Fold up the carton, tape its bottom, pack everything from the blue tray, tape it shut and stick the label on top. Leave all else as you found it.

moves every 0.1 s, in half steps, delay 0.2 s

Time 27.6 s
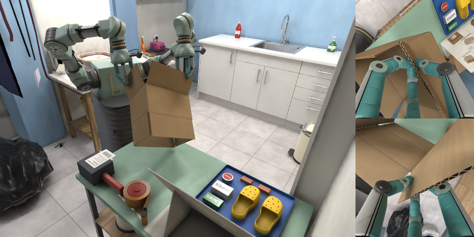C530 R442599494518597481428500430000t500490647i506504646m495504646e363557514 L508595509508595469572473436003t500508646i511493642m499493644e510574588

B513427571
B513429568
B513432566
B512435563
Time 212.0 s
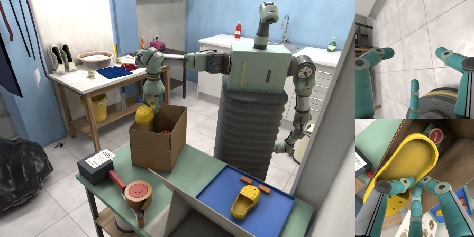C530 R473629484500600500599500484000t500492645i505504645m495507646e455585549 L685774612499561579585542468080t500548647i541476646m458476646e685672543

R504620502
R504620502
R504620502
R503620501
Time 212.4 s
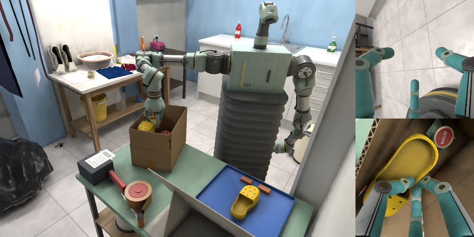C530 R473650483500600500599500484000t500492645i505504645m495507646e455587551 L685774612499561579585542468080t500548647i541476646m458476646e685672543

R501618502
R502608503
R502594503
R504574502
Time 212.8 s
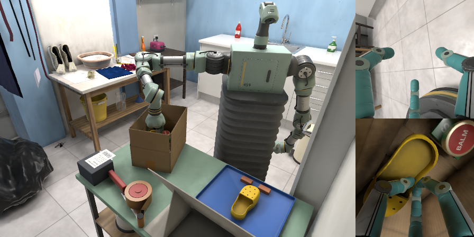C530 R473670483500600500599500484000t500492645i505504645m495507646e455590548 L685774612499561579585542468080t500548647i541476646m458476646e685672543

R503556501t500521487i474484478m526481476
R503532501t500508496i490494494m510493494
Rt500499500i501500500m499500500
Rt500498500i502501500m498501500
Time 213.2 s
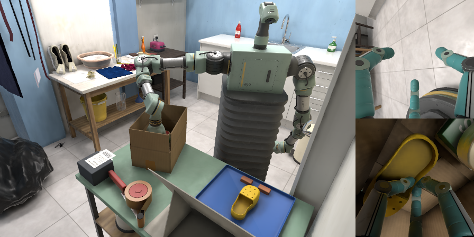C530 R473683483500600500599500484000t500492645i505504645m495507646e455593544 L685774612499561579585542468080t500548647i541476646m458476646e685672543

Rt500497499i502501499m497502499
Rt500497499i503502499m497502499
Rt500491500i509504500m492503499
Rt500491501i509504501m492502500
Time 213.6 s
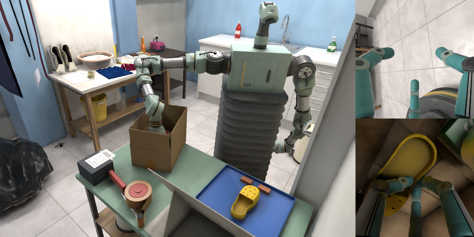C530 R473684483500600500599500484005t500488645i507505645m492508647e455593543 L685774612499561579585542468080t500548647i541476646m458476646e685672543

Rt500495501
Rt500497501
R501488502m498499501
R501438502t500498501
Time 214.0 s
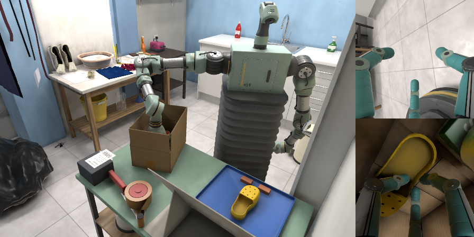C530 R473684483500600500599500484021t500481646i515509646m485510646e455593543 L685774612499561579585542468080t500548647i541476646m458476646e685672543

R501378502t500500501
R503328501
R504310502t500502500
R504306502
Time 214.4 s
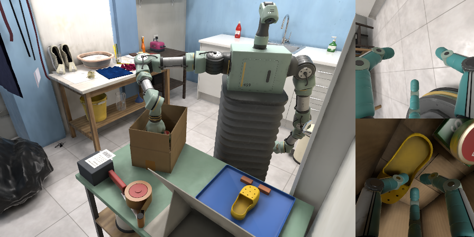C530 R473673483500600499599500484023t500479647i516510646m483510647e455592546 L685774612499561579585542468080t500548647i541476646m458476646e685672543

R508310498502502499500t500496500i504502501m497502500
R531328477502512499500i505502501m496503500
R563354449502522499500e498476410
R599402416502534499500i502501500e503472363 Le500500500
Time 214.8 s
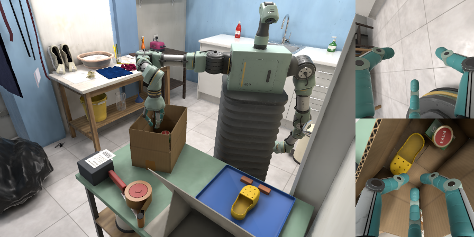C530 R473642483500600499599500483025t500479647i518510646m482510647e455587551 L685775612499561579585542468080t500548647i541476646m458476646e685672543

R624448391502544499500
R637484379502548499500
R643502376500548500500
R644516377500540500500
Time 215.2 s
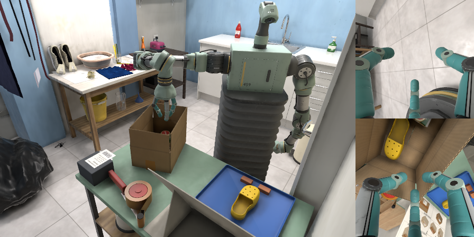C530 R489627470500600500593500464031t500476647i520512647m479512647e456583533 L685775612499561579585542468080t500548647i541476646m458476646e684672543

R643530380500534500500
R641542381497526499500
R639550382497520499500
R637556382497516499500
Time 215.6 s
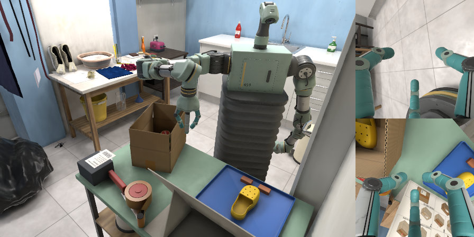C530 R512630449500600501583501444031t500476647i520512647m479512647e464584503 L685774612499561579585542468080t500548647i541476646m458476646e685672543

R637556382499516498500
R635558383499516498500
R635556383498516501500
R635558383498516501500
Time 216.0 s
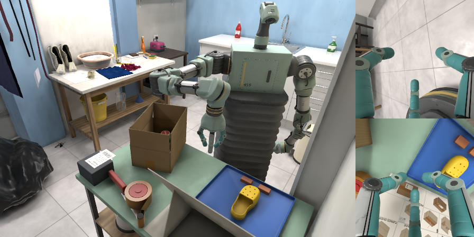C530 R535639429500600501576500435031t500476647i520512647m479512647e482590479 L685774612499561579585542468080t500548647i541476646m458476646e685672543

R633556384498516501500
R628554387497514499500
R621550393497514499500
R588538422496510500500
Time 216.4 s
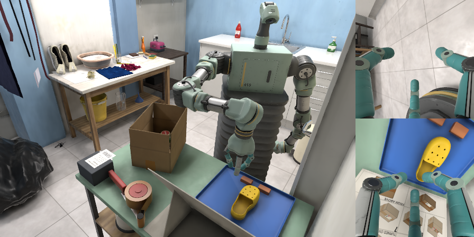C530 R558649409500600501570501429031t500476647i520512647m479512647e507595461 L685775612499561579585543468080t500548647i541476646m458476646e685672543

R551522456
hold
R496498498497500499500
hold
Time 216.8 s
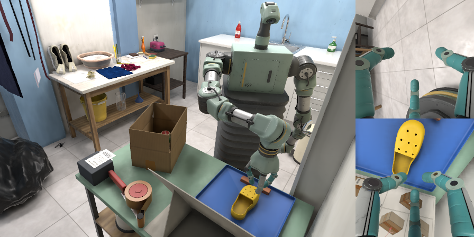C530 R573656397500600501566501425031t500476647i521512647m479512647e531598454 L685775612499561579585543468080t500548647i541476646m458476646e685672543

hold
R495560503500506500500
R490618503500512500500
R490642506500512500500
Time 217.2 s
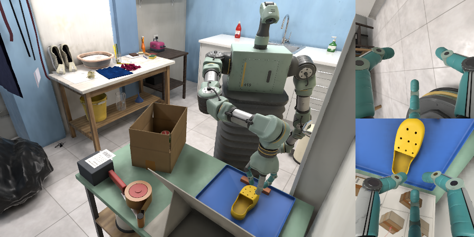C530 R572656397500600500566500425031t500476647i521512647m479512647e531598454 L685775612499561579585543468080t500548647i541476646m458476646e685672543

R491618505
R496580505
R498558504
R499544503
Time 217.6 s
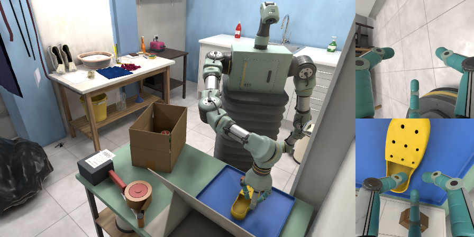C530 R571677397500600500562500421031t500476647i521512647m479512647e533610456 L685774612499561579585543468080t500548647i541476646m458476646e685672543

R499534503t500501499i499500499m502499499
R496522505t500505498i495497498m506496497
R494510506t500504500i497498500m504498500
Rt500504501i497498501m503498501
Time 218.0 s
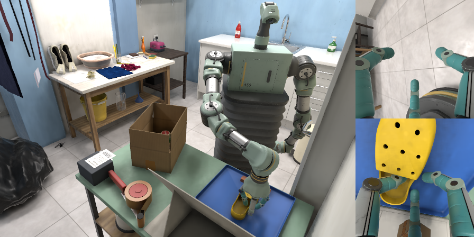C530 R571685397500600500562500421030t500477646i520511646m480512647e535615457 L685775612499561579585543468080t500548647i541476646m458476646e685672543

Rt500503501i498499501m502499501
Rt500504500i496498500m504497500
Rt500504500i495498500m505497500
Rt500504500i496498500
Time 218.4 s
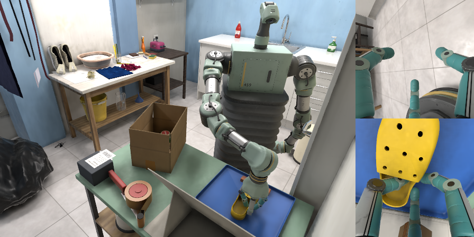C530 R571685398500600500561500421021t500482646i516509647m484509647e534616457 L685775612499561579585542468080t500548647i541476646m458476646e685672543

R499500503t500504501i496498500m505497500
Rt500504500i496497500m505496499
Rt500504500i496497500m506496499
Rt500505500i496497500m506495499
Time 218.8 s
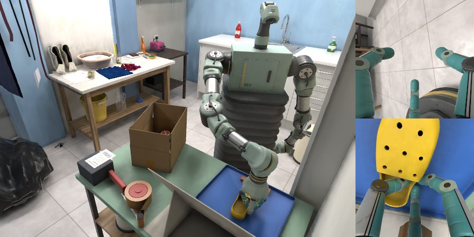C530 R571685398500600500562500421011t500487647i512507647m488508648e535616457 L685775612499561579585543468080t500548647i541476646m458476646e685672543

Rt500499500i495497500m506495499
Rt500499500i495497500
Rt500508496i491494494m510492493
Rt500520489i478487482m522485481
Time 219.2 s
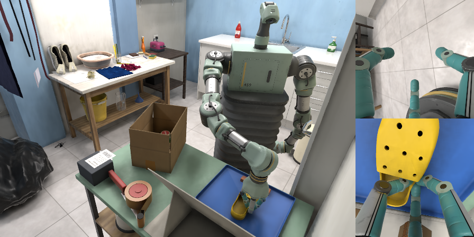C530 R571685398500600500562500421004t500488647i508505648m493507648e534616457 L685775612499561579585543468080t500548647i541476646m458476646e685672543

Rt500530481i468481468m533479467
Rt500531478i466479464m534477464
Rt500529480m532479467
R498492504t500528480i466478465
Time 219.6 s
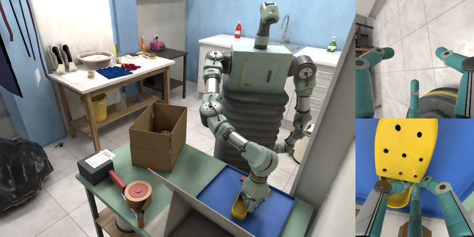C530 R571685398500600500562500421000t500492645i506506647m496505645e534616457 L685775612499561579585543468080t500548647i541476646m458476646e685672543

R498482504
R498464504
R496442505500496500500
R481410518500476500500
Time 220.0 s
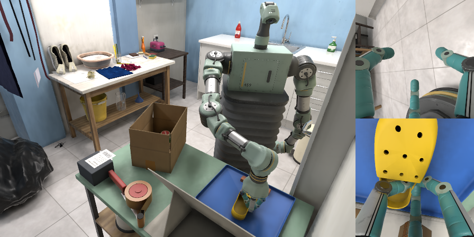C530 R571684398500600500562500421000t500492645i506506647m497505645e534616457 L685775612499561579585543468080t500548647i541476646m458476646e685672543

R461384537500450500500
R437378558500420500500
R421388575502400499500
R413402584503386501500
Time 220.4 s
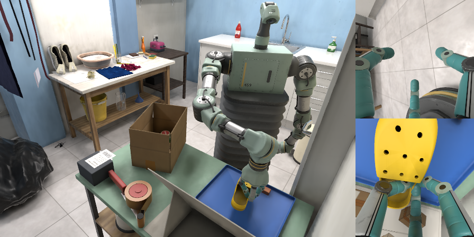C530 R567670401500600499573500432000t500492645i506506647m497505645e527609457 L685775612499561579585543468080t500548647i541476646m458476646e685672543

R410408588503382501500
R410412588503380501500
R410412588503380501500
R411412585503380501500
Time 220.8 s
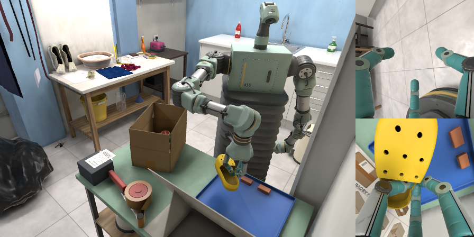C530 R553653413500600499599500489000t500492645i506506647m497505645e505596462 L685774612499561579585542468080t500548647i541476646m458476646e685672543

R411410585503380501500
R411410585502380499500
R411412585502380499500
R410414588500380500500
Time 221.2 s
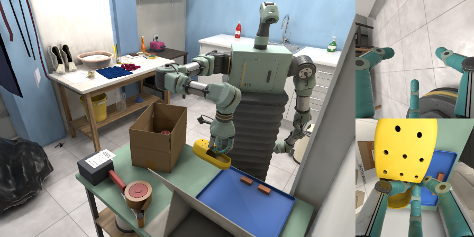C530 R538639427500600499584501554000t500492645i506506647m497505645e488583473 L685774612499561579585542468080t500548647i541476646m458476646e685672543

R409420589501380502500
R403434595501380502500
R397448601501382502500
R389468608501382502500
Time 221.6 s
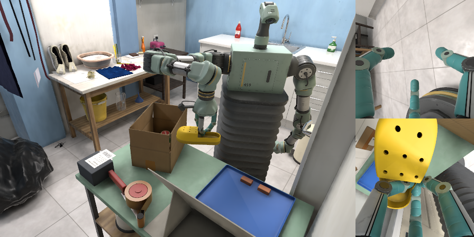C530 R523626441500600499531501595000t500492645i506506647m497505645e475572489 L685774612499561579585542468080t500548647i541476646m458476646e685672543

R384484613501382502500
R382494614501384502500
R384500613503386501500
R389500608501392502500
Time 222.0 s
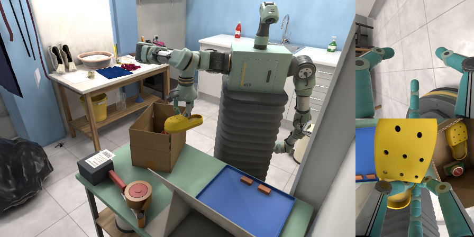C530 R504621459500600499465501593000t500492645i506506647m497505645e463568511 L685774612499561579585542468080t500548647i541476646m458476646e685672543

R397500601501400502500
R412500587501414502500
R443500557501442502500
hold
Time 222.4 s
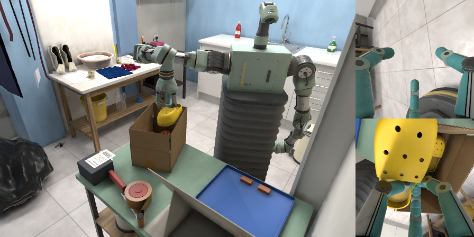C530 R486621476500600499418501557000t500492645i506506647m497505645e456576536 L685774612499561579585542468080t500548647i541476646m458476646e685672543

hold
hold
hold
R501496502500500500500
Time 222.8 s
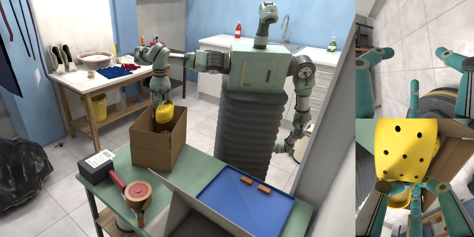C530 R480622482500600500408500540000t500492645i506506647m497505645e455581544 L685774612499561579585542468080t500548647i541476646m458476646e685672543

hold
R502508503
R504544502500504500500
R504584502500506500500
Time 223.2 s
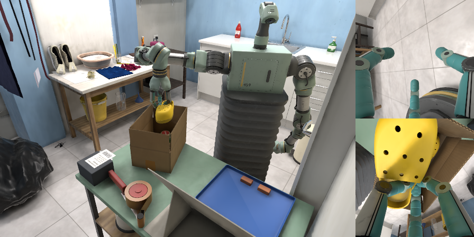C530 R480622481500600500408500540000t500492645i506506647m497505645e455581544 L685774612499561579585542468080t500548647i541476646m458476646e685672543

R504610502500508500500
R505618504500508500500
R505620504497508499500
R505620504497508499500
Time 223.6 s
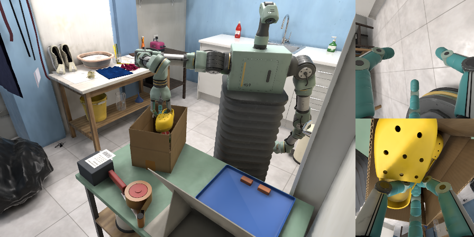C530 R480635481500600501410500543000t500492645i506506647m497505645e455584546 L685774612499561579585542468080t500548647i541476646m458476646e685672543

R505620504497506499500
R505620504500506500500
R504620502498506501500
R504618502498506501500
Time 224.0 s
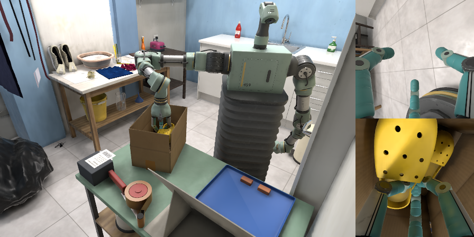C530 R480656482500600500412500547000t500492645i506506647m497505645e455587546 L685774612499561579585542468080t500548647i541476646m458476646e685672543

R502608503
R504592502
R502570503
R504550502t500519488i475484479m523485480
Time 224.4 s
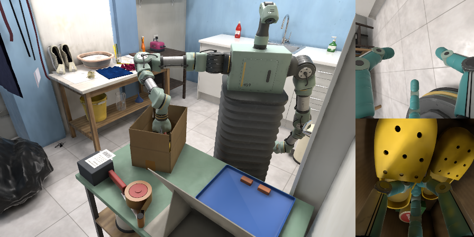C530 R481676482500600500413500549000t500492645i506506647m497505645e455589541 L685774612499561579585542468080t500548647i541476646m458476646e685672543

R501528502t500505497i493496496m506496496
Rt500499500i501500500m499500500
Rt500498500i502501500m498501500
Rt500497500i503502500m497501500
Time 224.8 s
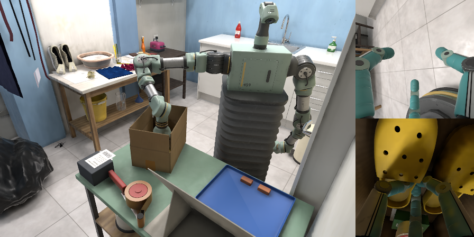C530 R481684482500600500413500549000t500492645i507506647m496506646e455591537 L685774612499561579585542468080t500548647i541476646m458476646e685672543

Rt500495500i505503499m494503500
Rt500489501i507504500m489504501
Rt500488501i506503499m487504501
Rt500488502i505501500m487504502
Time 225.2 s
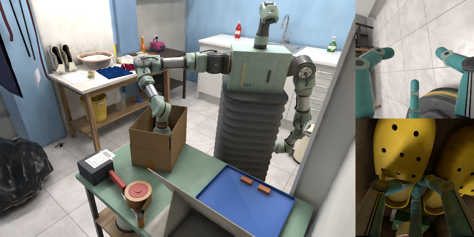C530 R481685482500600500413500549008t500488645i511508647m493507645e455591537 L685774612499561579585542468080t500548647i541476646m458476646e685672543

Rt500490502m494502501
R501480502t500492502m499500500
R503428501m502499500
R503370501t500499501
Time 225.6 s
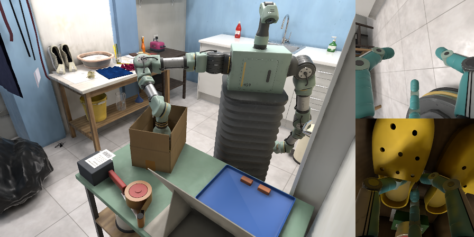C530 R481685482500600500413500549026t500478645i516510646m481511647e455591537 L685775612499561579585542468080t500548647i541476646m458476646e685672543

R503328501t500506500
R503314505t500507500
R503312505t500506500
R511316498502506499500t500495500i507504500m494504500
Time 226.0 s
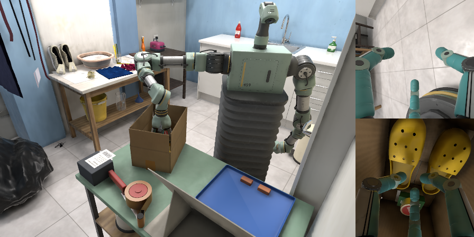C530 R481665482500600499413500549025t500476647i517509647m483510646e455589544 L685774612499561579585542468080t500548647i541476646m458476646e685672543

R535330484502526499500t500485500i514508500m486508500
R563356469502550499500t500477500i520512500m480512500
R592402455503574501500t500479500i519511500m481511500
R610446446503588501500
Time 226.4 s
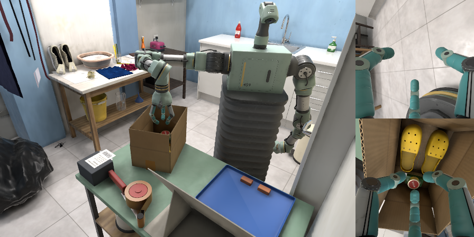C530 R483636481500600499417501556042t500470647i525514647m475514647e455585546 L685774612499561579585542468080t500548647i541476646m458476646e685672543

R620480440502596499500
R624494438499600498500
R629504435499602498500
R640518431499600498500
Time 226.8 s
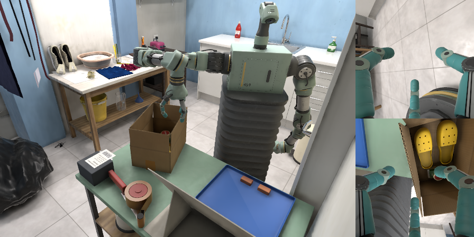C530 R500627472499600500453500588077t500453647i540523647m460523647e457577528 L685774612499561579585542468080t500548647i541476646m458476646e685672543

R651536424499594498500
R654554422499582498500
R652566423499570498500e598542344
R649574426499562498500
